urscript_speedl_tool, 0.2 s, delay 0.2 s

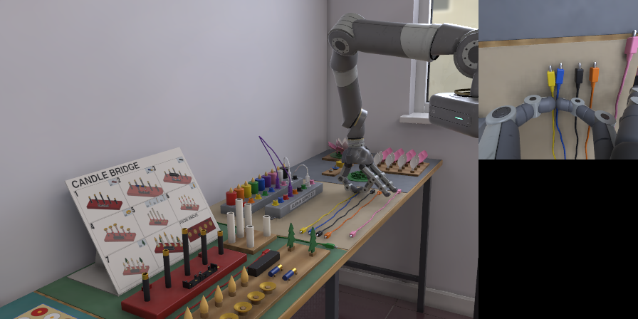R 427 559 1747, 6 100 -6, 76 -9 -65, 0, tips 0 -17 158, 30 125 157, 0 5 160, -30 125 157. Base. Camera 570, -1 23 97, 100 4 0

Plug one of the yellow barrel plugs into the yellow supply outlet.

speedl(in_tool([-0.065, -0.015, 0.018, 0.02, 0.01, 0.00]), a=5)
rq_move(255)
set_thumb([0.000, 0.008, -0.004])
set_index([0.000, -0.027, 0.020])
set_middle([0.000, -0.011, -0.005])
set_ring([0.000, -0.024, 0.016])
set_base([0.000, 0.000, 0.00])
